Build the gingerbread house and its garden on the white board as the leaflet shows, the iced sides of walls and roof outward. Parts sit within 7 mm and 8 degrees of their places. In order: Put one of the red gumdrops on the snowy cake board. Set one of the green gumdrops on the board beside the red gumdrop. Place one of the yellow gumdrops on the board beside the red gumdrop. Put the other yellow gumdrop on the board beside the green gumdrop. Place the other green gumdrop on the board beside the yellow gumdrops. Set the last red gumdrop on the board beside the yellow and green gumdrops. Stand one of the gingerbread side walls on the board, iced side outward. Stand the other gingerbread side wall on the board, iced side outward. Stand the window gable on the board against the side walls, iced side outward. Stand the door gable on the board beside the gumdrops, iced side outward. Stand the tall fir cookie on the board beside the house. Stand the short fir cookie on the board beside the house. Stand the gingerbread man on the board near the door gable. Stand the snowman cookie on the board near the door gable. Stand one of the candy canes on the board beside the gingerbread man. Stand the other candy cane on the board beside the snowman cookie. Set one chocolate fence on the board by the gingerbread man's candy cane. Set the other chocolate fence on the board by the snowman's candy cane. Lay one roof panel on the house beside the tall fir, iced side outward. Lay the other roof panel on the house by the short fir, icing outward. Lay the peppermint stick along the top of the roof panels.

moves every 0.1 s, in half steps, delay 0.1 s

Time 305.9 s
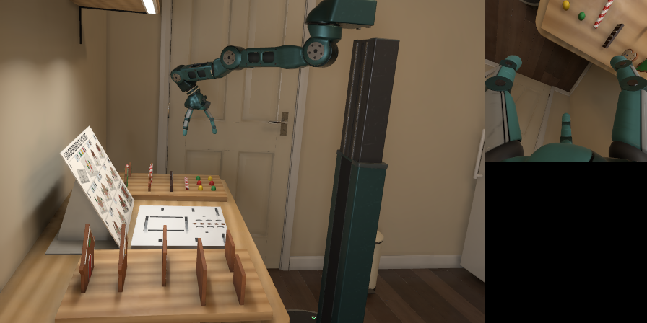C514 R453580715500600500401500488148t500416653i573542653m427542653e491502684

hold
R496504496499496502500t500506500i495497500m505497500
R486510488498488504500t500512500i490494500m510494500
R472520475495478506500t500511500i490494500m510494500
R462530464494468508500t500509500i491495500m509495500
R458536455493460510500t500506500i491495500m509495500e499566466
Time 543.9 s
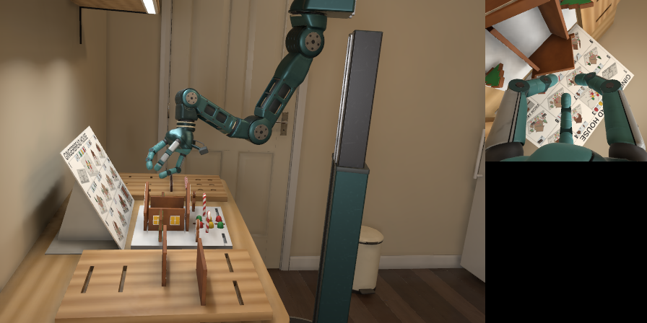C514 R439590574456568442446428457033t500475652i522513653m478512652e513561622

R484528599527458509500
R488526600527458507500
R490524600525458505500
R492522600525458505500
R494522601528460504500
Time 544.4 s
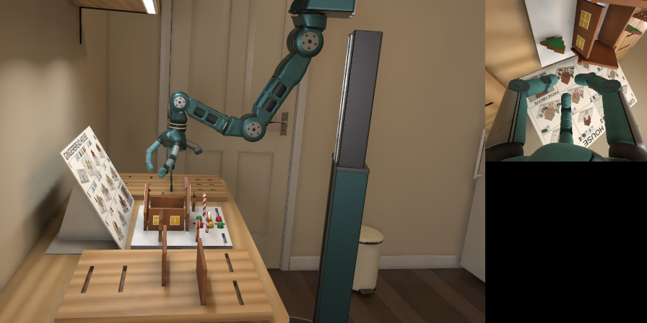C514 R436598602474579444476439425033t500475652i522513653m478512652e509560630

R494522601528460504500
R495522599528460504500
R496522599528460502500
R496520599528460502500
R494520601528460502500
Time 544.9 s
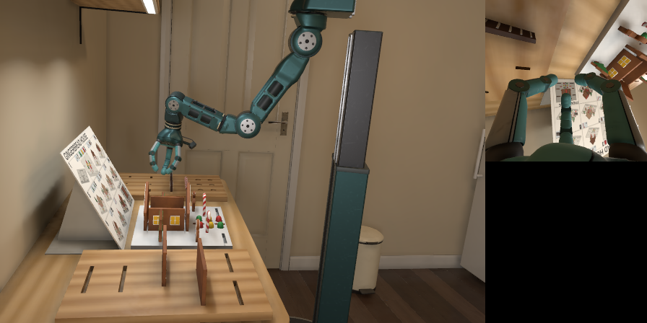C514 R435604630491591459510460409033t500475652i522513653m478512652e507559636

R496520601528460502500
R496520599528460502500
R497522597529460500500
R498522593529462500500
R497520585526466501500
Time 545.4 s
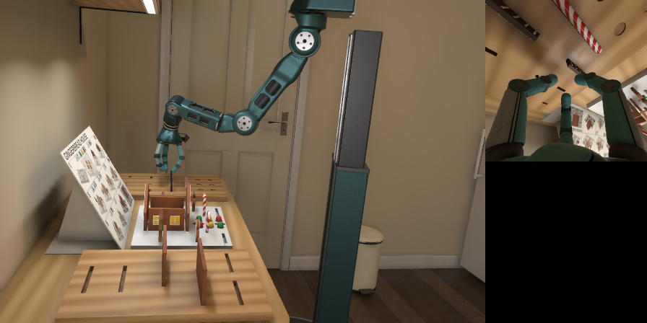C514 R434610659502599483545484412033t500475652i522513653m478512652e506558643

R498518569522472500500
R500516553516478501500
R499510536512484500500
R500506522508492502500
R500502508504496501500
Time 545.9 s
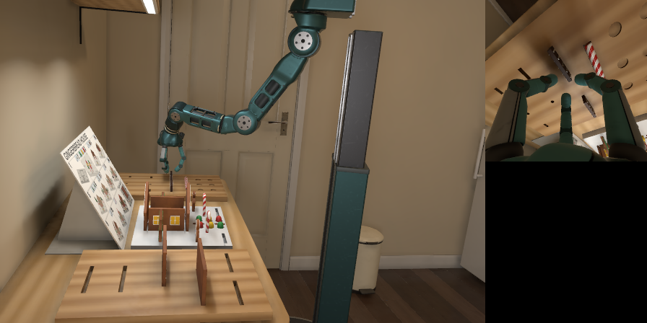C514 R434614675504600500563497423033t500475652i522513653m478512652e507558645

hold
hold
hold
hold
R498516498500502500500
R496530497498504500500
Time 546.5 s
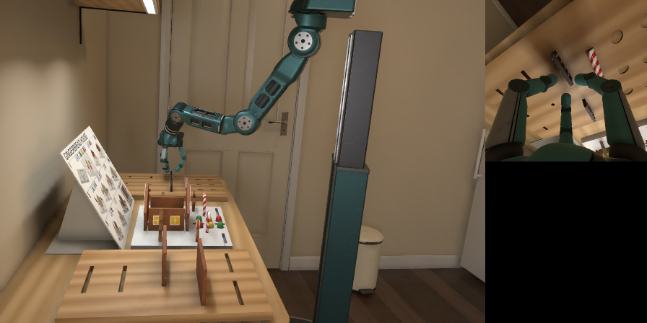C514 R434615675503600501564498423033t500475652i522513653m478512652e507558645

R498532498
R498528500
R500520500
R500512500
hold
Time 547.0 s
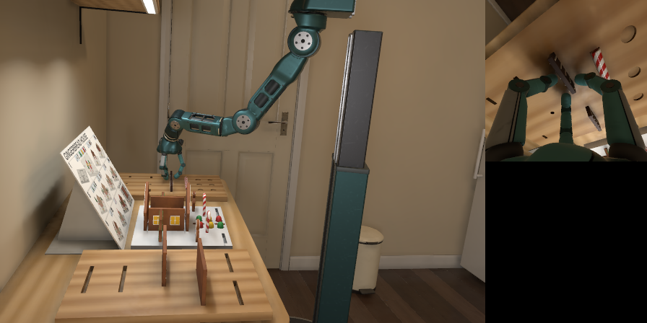C514 R433622675504600500563498422033t500475652i522513653m478512652e506557645

R500502500
Rt500502500i497498500m502499500
Rt500505500i495497500m504498500
hold
Rt500505500i495497500m504498500
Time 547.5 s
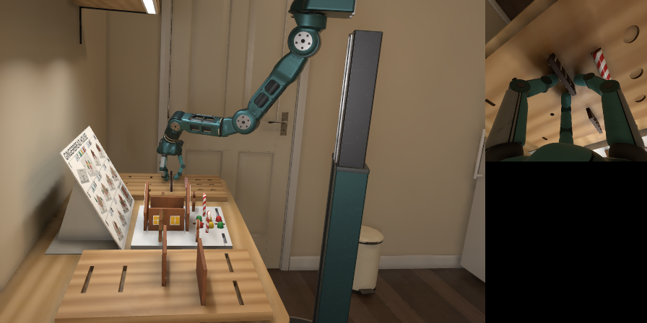C514 R433623675504600500563498422027t500478652i519511653m481511652e506557645

Rt500505500i495497500m504498500
Rt500505500i495497500m504498500
Rt500505500i495497499m504498500
Rt500505500i499500499m504498500
Rt500505500m504498500
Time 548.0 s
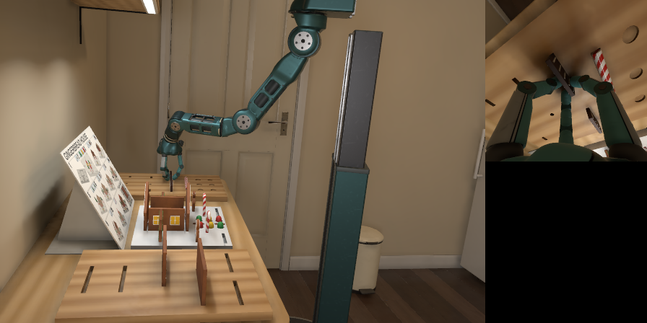C514 R434623675504600500563498422014t500486652i514508653m486508652e506557645

Rt500505500m504498500
Rt500505500m504497500
Rt500506500m504497500
Rt500506500m505497500
Rt500505499m505497500
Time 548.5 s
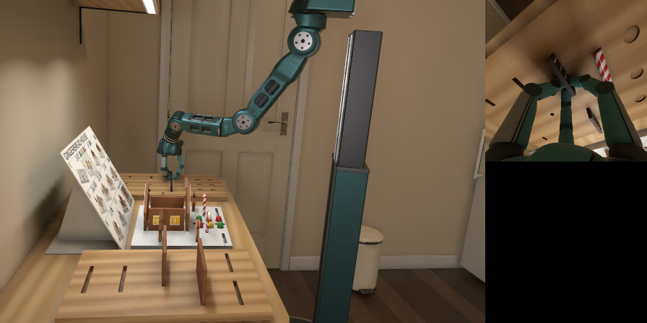C514 R433623675504600500563498422007t500492654i515509653m491505653e506557645

Rt500504497i496497498m503498498
Rt500508495i490494495m508495494
Rt500512493i485492492m513493491
Rt500512493i485491492m513492491
hold
